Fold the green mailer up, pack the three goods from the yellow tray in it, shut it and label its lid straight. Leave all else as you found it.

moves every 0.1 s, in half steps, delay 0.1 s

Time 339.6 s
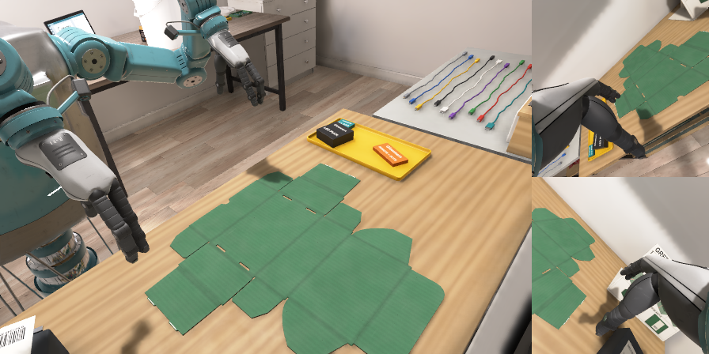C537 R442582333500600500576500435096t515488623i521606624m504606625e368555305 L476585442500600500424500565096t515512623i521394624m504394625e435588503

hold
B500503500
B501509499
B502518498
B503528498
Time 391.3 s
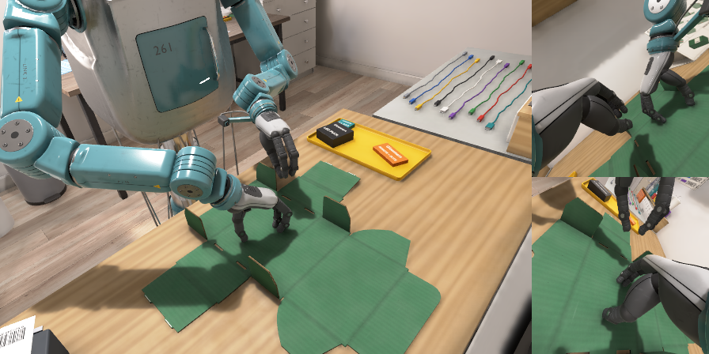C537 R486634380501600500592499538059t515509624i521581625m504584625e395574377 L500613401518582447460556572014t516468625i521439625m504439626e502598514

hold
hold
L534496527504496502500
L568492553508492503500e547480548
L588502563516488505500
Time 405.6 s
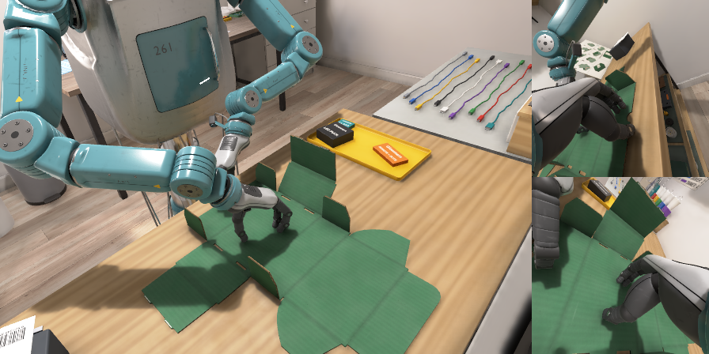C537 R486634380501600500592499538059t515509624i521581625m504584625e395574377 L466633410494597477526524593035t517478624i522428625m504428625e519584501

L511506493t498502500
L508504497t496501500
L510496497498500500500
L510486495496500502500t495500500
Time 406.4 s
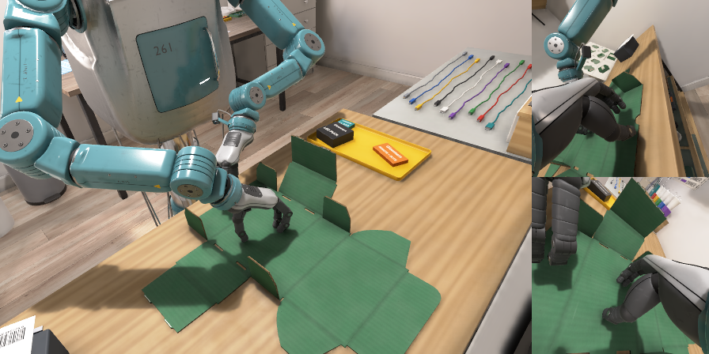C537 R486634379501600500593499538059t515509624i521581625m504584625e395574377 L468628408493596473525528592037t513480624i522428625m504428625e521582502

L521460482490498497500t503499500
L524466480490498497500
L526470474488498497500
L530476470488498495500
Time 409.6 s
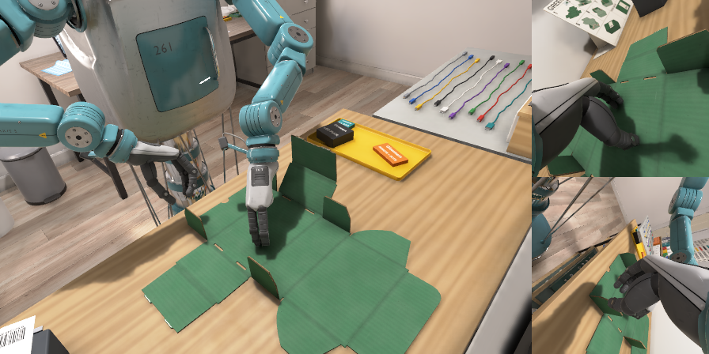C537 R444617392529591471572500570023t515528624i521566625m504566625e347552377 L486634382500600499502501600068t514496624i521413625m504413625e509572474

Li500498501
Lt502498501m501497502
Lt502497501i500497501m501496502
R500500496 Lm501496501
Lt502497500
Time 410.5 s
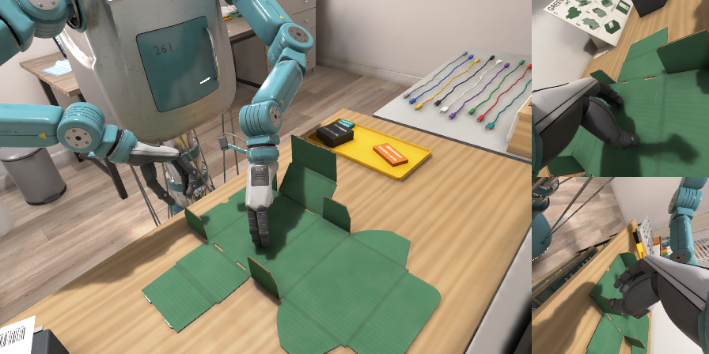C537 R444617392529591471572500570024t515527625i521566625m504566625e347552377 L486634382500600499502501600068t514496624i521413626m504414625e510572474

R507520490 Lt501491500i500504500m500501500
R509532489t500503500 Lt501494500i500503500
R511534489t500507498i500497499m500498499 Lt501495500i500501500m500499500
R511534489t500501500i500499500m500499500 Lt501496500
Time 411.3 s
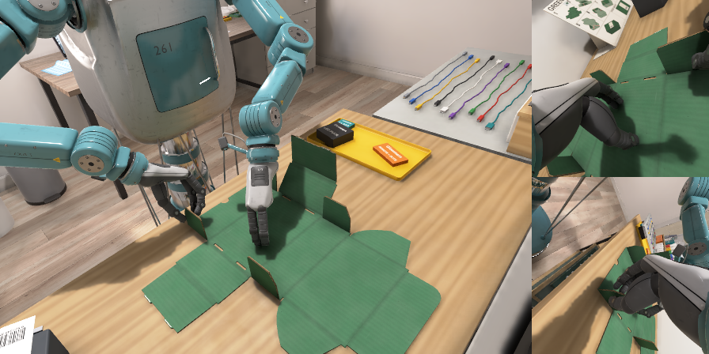C537 R447627389529591471572500570016t515532624i521563626m504563625e351559377 L486634382500600499502501600067t514495624i521413625m504414625e509572474

Rt500504500i500495500 Lt501498501i500499500
Rt500503500i500495500m500495500
Rt500503500i500495500m500495500 Lm500499501
R506494494502502502500t500504500i500495500m500495500
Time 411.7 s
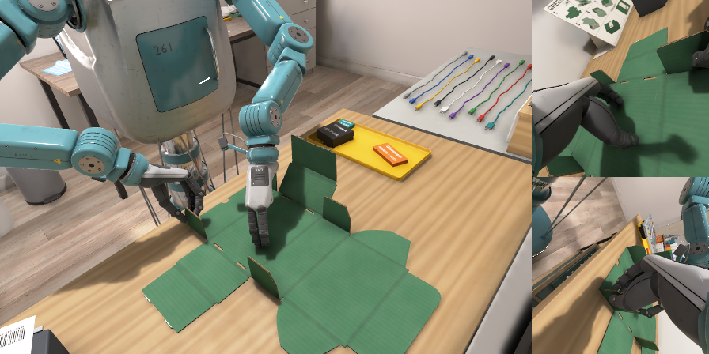C537 R447628389529591471572500570005t516536624i521556626m504557625e351559377 L486634382500600500502500600067t514495624i521413625m504413625e509572474

R513482487508502507500i500494500m500495500
R517476481511500511500t500504500m500495500
R522474478511500511500t500503499i500497498m500499499
R524478476511500511500t500509497i499494497m500499498e531496484
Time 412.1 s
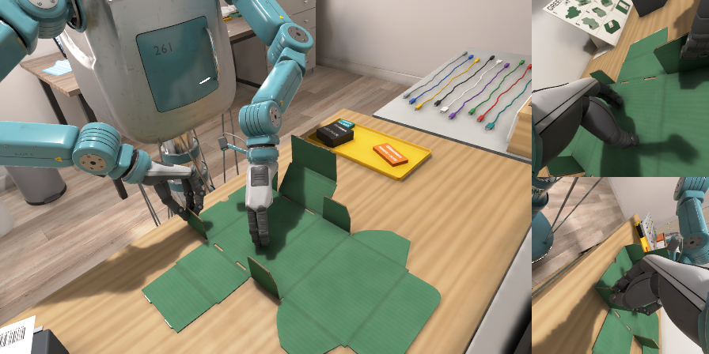C537 R450623386522595477572500569000t516537625i521553626m504553626e355559375 L486634382500600500502500600067t514495624i521413625m504413625e509572474

R524480472511500511500t500515494i499491496m500497498
R526484472511500511500t500515494i499491496m500496498 Lt501499500
R530486470511500511500i499490496m500495498
R531490466511500511500i499489496
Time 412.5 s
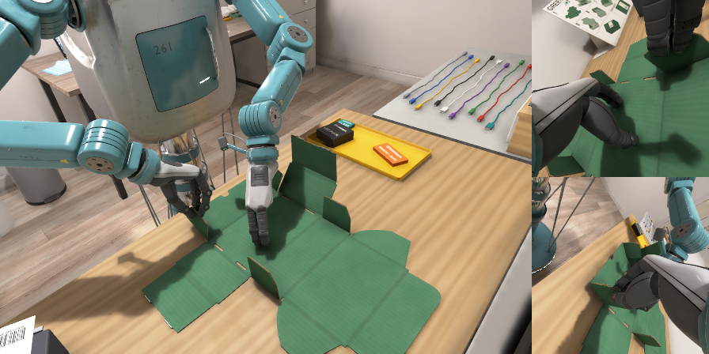C537 R454620381514598486572500570000t517540624i521552625m504553625e363559372 L486634382501600499502501600067t514495624i521413625m504413625e509571474

R531496466511500511500i499490496
R531502466511500511500t499514495
R531506466509500511500
R531512466509502511500
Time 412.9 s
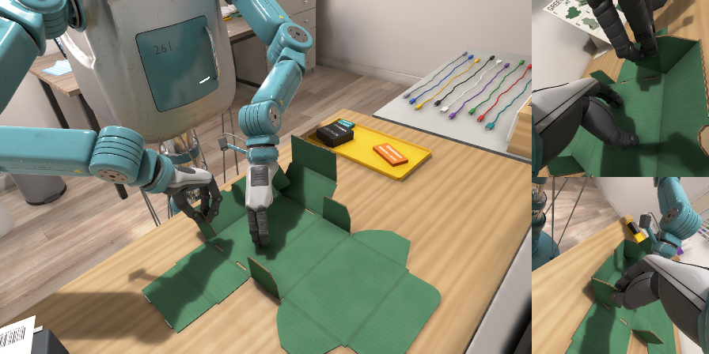C537 R460619376506600495571499570000t517539624i520552625m504553625e373562371 L486634382501600499502501600067t514495624i521413625m504413625e509571474

R528518468509502511500
R522516476507500509500
R511512487504500504500
hold
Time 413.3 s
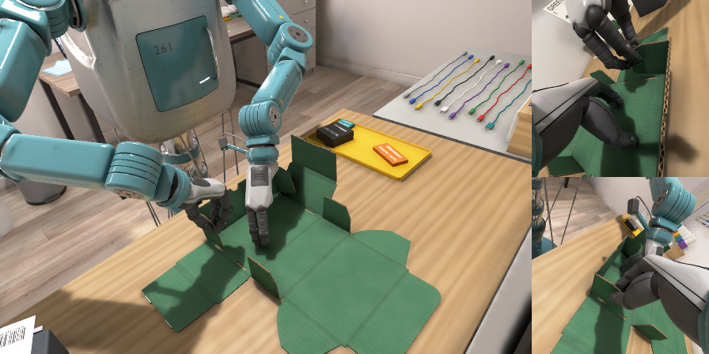C537 R464621372500600501572499570000t516539624i520552625m504553625e381564371 L486634382500600499502501600067t514495624i521413625m504413625e509571474

hold
R509512487507500511500t499516494i500490496
R518518479517500519500t499517493m501495497
R522524478520500522500i499489495
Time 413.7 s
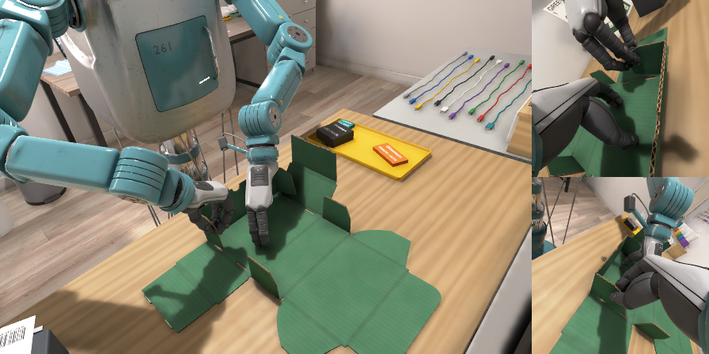C537 R465622371494600507572500570000t517539624i521552625m504553625e388564371 L486634382501600499502501600067t514495624i521413625m504413625e509571474

R518524479519500519500
R511516485511500513500
Rt499513495i500492497m500496498
Rt500504498i500497499m500499499
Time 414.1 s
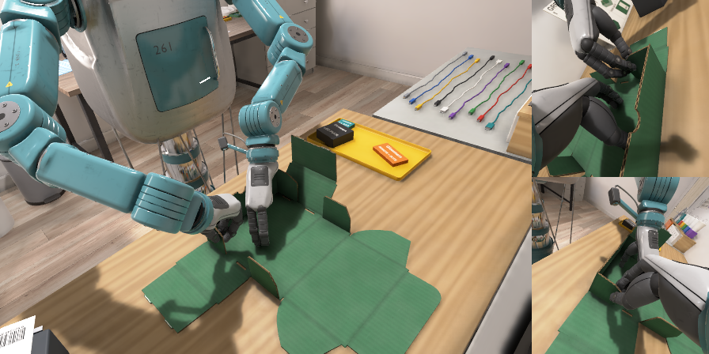C537 R467625369484597517572500570000t516539624i520552625m504553625e398565372 L486634382500600499502501600067t514495624i521413625m504413625e509571474

Rt500499500i501500500m500501500
R500506496t500499500i500501500m500501500
Rt500499500i500502500m500502500
Rt500498500i500502500m500503500
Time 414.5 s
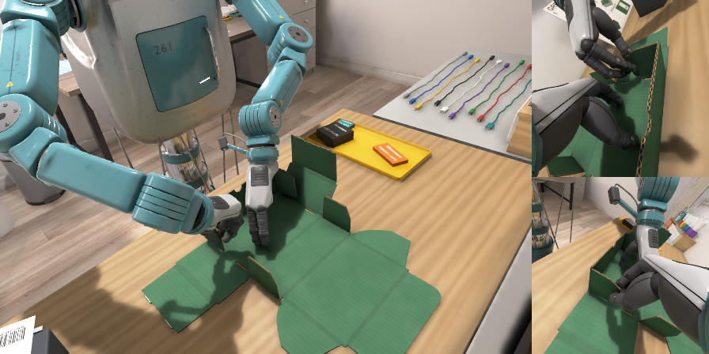C537 R467625368484597516572500570001t517537624i521554625m504554625e398565372 L486634382500600499502501600067t514495624i521413625m504413625e509571474

Rt499494500i500507500m500507500
Rt499491500i500511500m500510500
Rt499493500
hold
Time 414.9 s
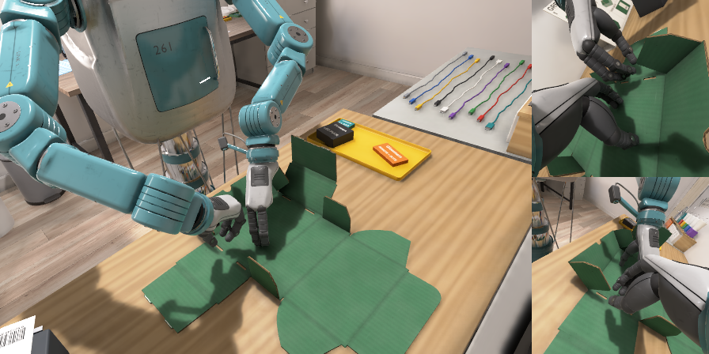C537 R467625368484598516572500570018t516530624i521563625m504563625e398565372 L486634382500600499502501600067t514495624i521413625m504413625e509571474

hold
hold
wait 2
R502496496
R513466487496500496500
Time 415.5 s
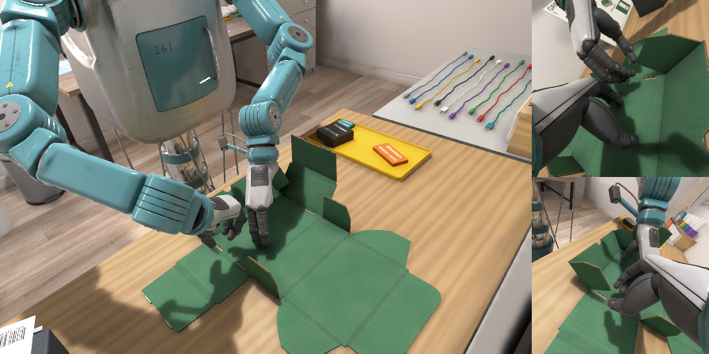C537 R467625368484597516572500570021t516529624i521565625m504565625e398565372 L486634382500600499502501600067t514495624i521413625m504413625e509571474

R524438476491500489500
R531444466479500480500
R533468462470500472500
R533486462466500465500e467494492
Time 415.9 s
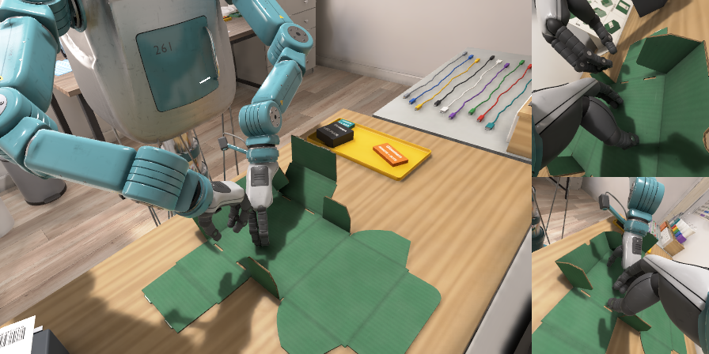C537 R473614362498600502572500570021t516529624i521565625m504565625e396561370 L486634382500600499502501600067t514495624i521413625m504413625e509571474

R533494464466500465500
R533496464464500465500
R535502464466500465500
R535522460470500470500
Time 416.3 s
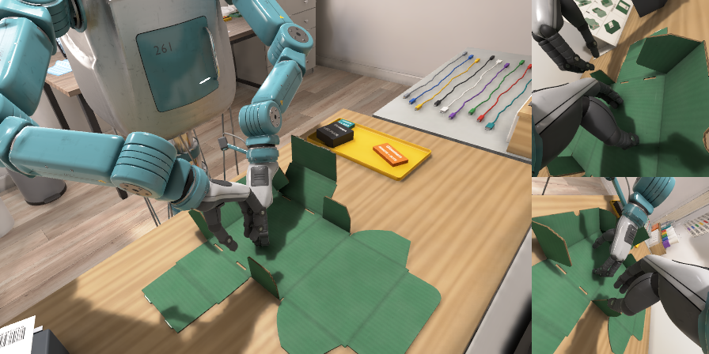C537 R481613353523594476572500570021t516529624i521565625m504565625e389562370 L486634382500600499502501600067t514495624i521413625m504413625e509572474

R537538463478500478500
R524530476487500487500
R509514491
R500504496
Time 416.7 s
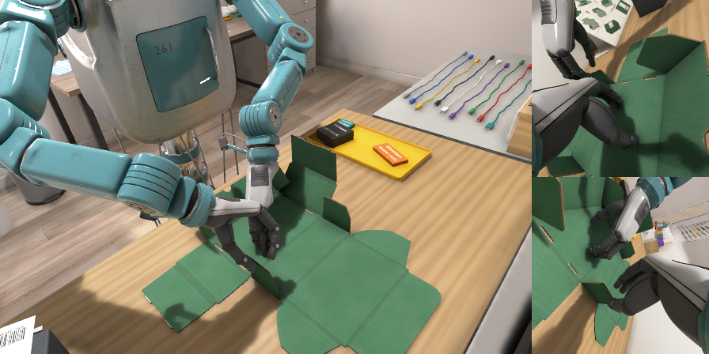C537 R487618348533588466572500570021t516529624i521565625m504565625e391566372 L486634382500600499502501600067t514495624i521413625m504413625e509572474

hold
R502504498m500501500
R508516495i500499500m500500501
R513528489t500501500i500498500m500499500
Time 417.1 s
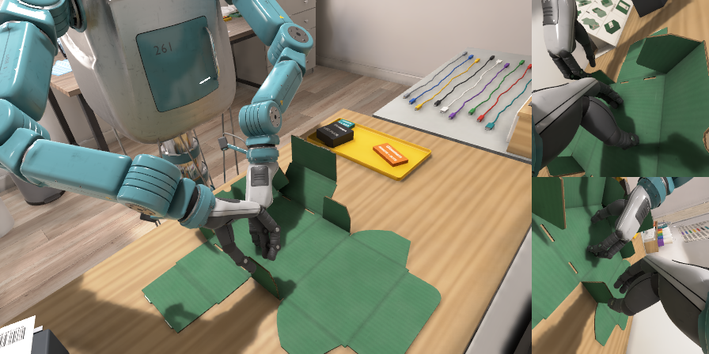C537 R487619347533588466572500570022t515529624i521565625m504565625e392566372 L486634382500600499502501600067t514495624i521413625m504413625e509572474

R515534487t500504500m500499500
R515534485t500501500i500498500m500498500
R513534487t500501500m500499500
R513532487t500507498i500494498m500497499
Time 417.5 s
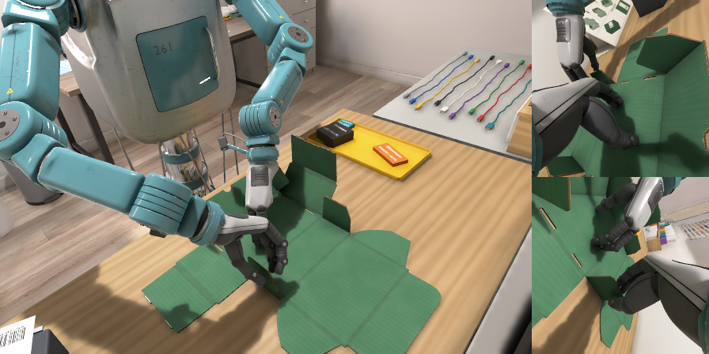C537 R490626345533588467572500570018t516531624i521563625m504564625e398569374 L486634382500600499502501600067t514495624i521413625m504413625e509572474

R509522491t500501500i500499500m500499500
Rt500506499i500496499m500498500
R500502498t501509497i500494498m500497499
Rt500498500i500501500m499500500
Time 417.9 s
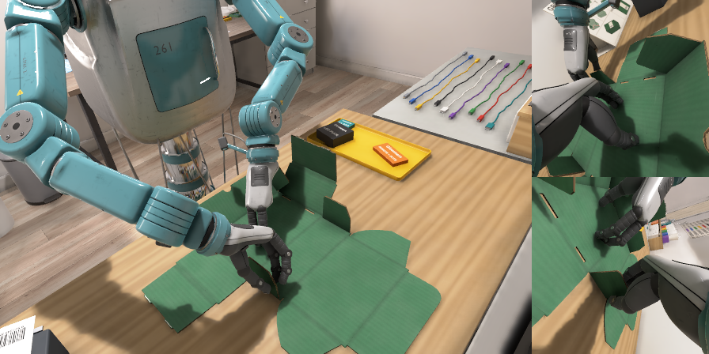C537 R491628344533588466572500570008t516537623i521558624m504561625e400570375 L486634382500600499502501600067t514495624i521413625m504413625e509572474

Rt500502500i500499500m500498500
Rt500506498i500496499m500497499
Rt501513496i500491497m501495498
Rt499496502i500503502m500499501
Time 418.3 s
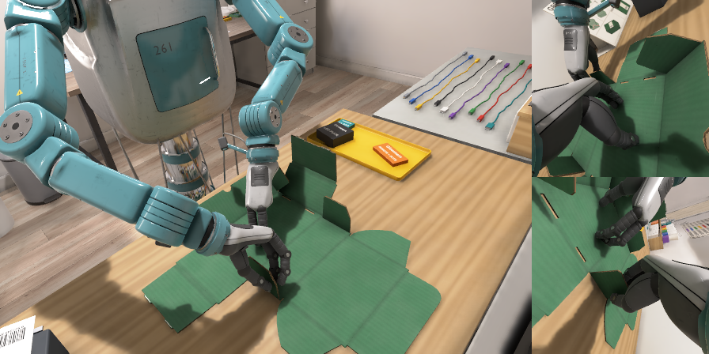C537 R491629344533588466572500570001t516541621i521555623m504558624e400570375 L486634382500600499502501600067t514495624i521413625m504413625e509572474

Rt499491503i500506502m500498502
hold
Rm500495500
Rm500494500
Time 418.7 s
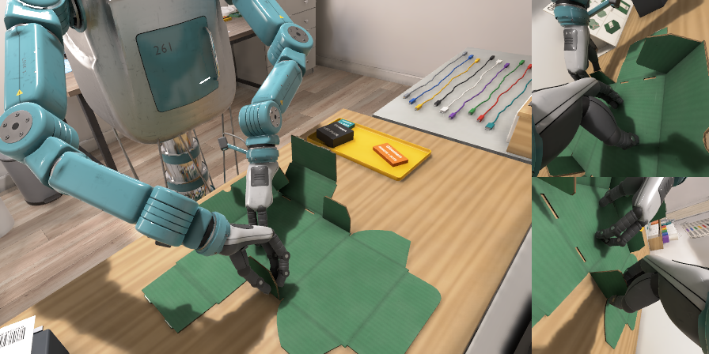C537 R491629344533588466572500570011t515533624i521561625m504556626e400570375 L486634382500600499502501600067t514495624i521413625m504413625e509572474

Rt500502500m500497500
Rt501509498i500495499m500499499
Rt500503500i500498500m500498500
Rt500504500i500495500m500498500
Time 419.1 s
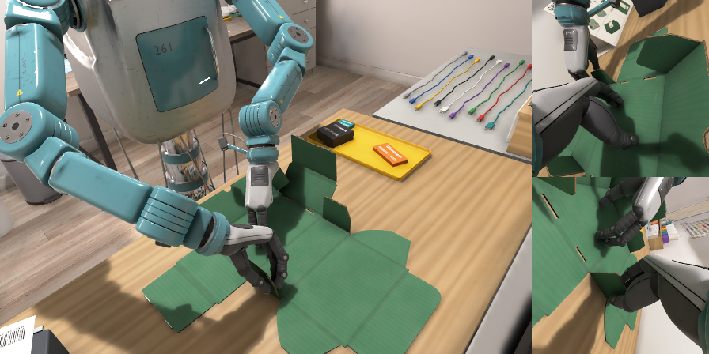C537 R491629344533588466572500570004t515537624i521558625m504553625e400570375 L486634382500600499502501600067t514495624i521413625m504413625e509572474

Rt500498501m499500500
Ri500495500m500501499
R502502498i500495500
Ri500495500
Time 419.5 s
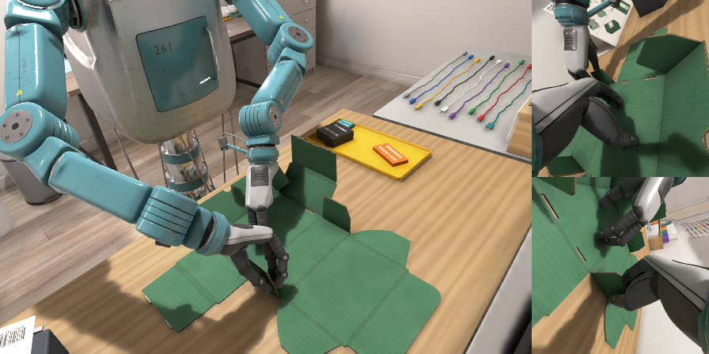C537 R491629344533588466572500570003t515535625i521554626m504553625e400570375 L486634382500600499502501600067t514495624i521413625m504413625e509572474

Rt500507498i500497499m500498500
Rt501515496i499494497m500495499
Rt502521493i499491495m500493498
Rt502518494i499490495m501494497
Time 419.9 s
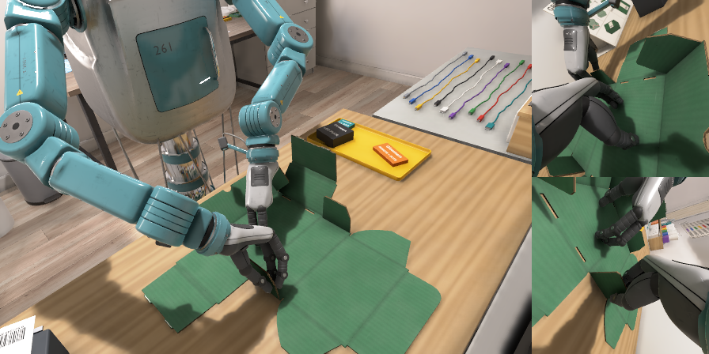C537 R491629344533588466572500570000t515539624i521552625m504552625e400570375 L486634382500600499502501600067t514495624i521413625m504413625e509572474

Ri499489495m501492496
R500500500
R496490504
R491480507498500498500
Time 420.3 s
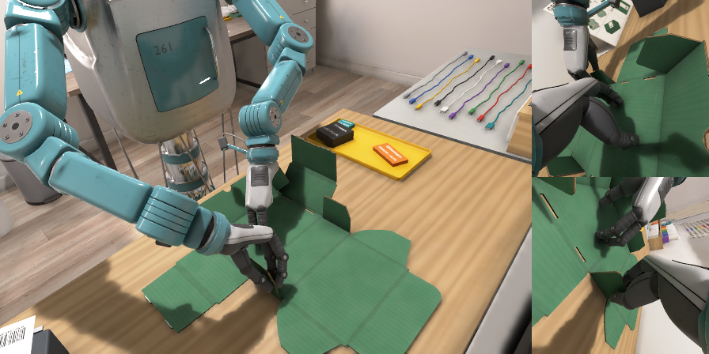C537 R491628344533588466572500570000t515539624i519552624m504551625e399569375 L486634382500600499502501600067t514495624i521413625m504413625e509572474

R487476511
R485476515498500498500
R483478517498500498500
R483480517498500498500t501518493e463488489
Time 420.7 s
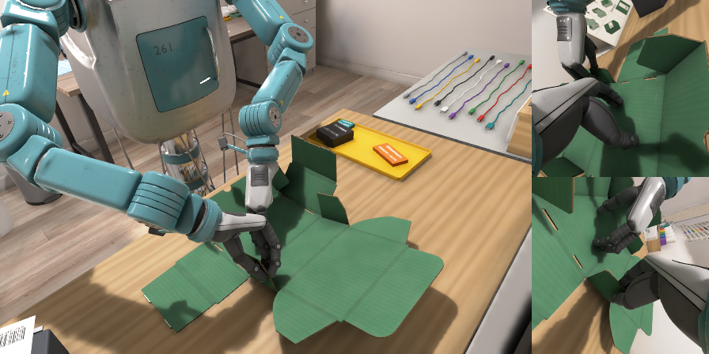C537 R488623347535587464572500570000t515538625i519551624m504551625e392569373 L486634382500600499502501600067t514496624i521414625m504413625e509572474

R481482519498500498500i501491497
R480484521
R478486520500500498500 L506524506502498500500
R476490522498500498500
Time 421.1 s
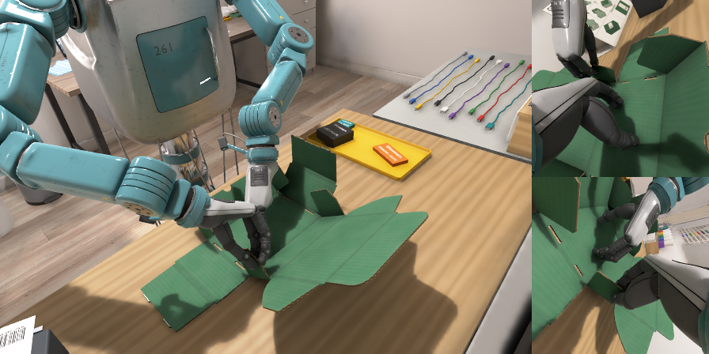C537 R484620351536586463571500570000t515538625i521551625m504551625e385567372 L486634382500600499502501600067t514496624i521414625m504414625e509572474

R476494522498500498500
R476498522498500498500
R476502522
R476506524500500498500
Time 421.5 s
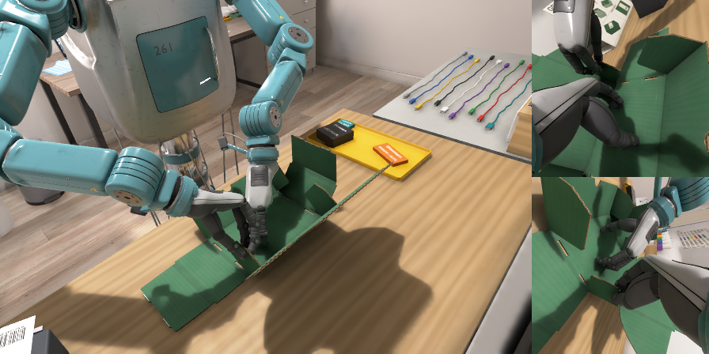C537 R479619356538584461572500570000t514538625i522551625m504551625e378566372 L486634382500600499502501600067t514496624i521414625m504414625e509572474

R476510522498500498500
R476514520
R483522517500500500500t504519493
R489530511
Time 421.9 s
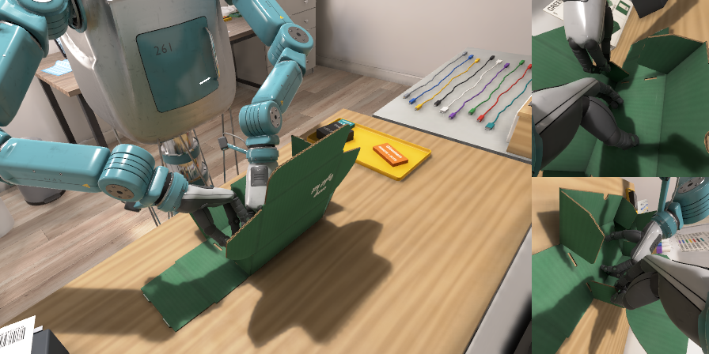C537 R476621360540582459572500570000t513538624i522551625m504551625e372567373 L486634382500600499502501600067t514496624i521414625m504413625e509572474

R489536507
R490542503
R492546501
R494546500
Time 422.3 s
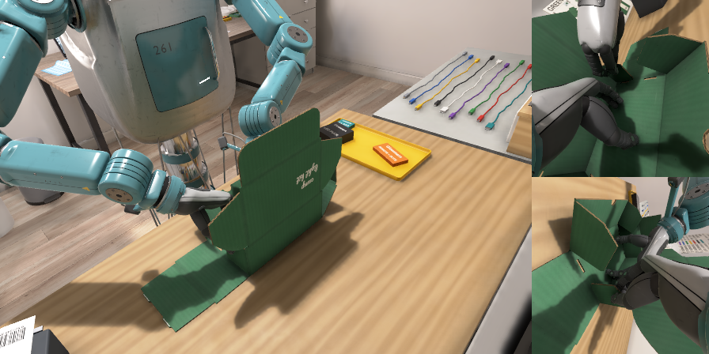C537 R474625362540582459572499570000t513538624i522551625m504551625e371568374 L486634383500600499502501600067t514495624i521413625m504413625e509572474

R494546502
R494548504t507519493i499492496
R494540504
hold
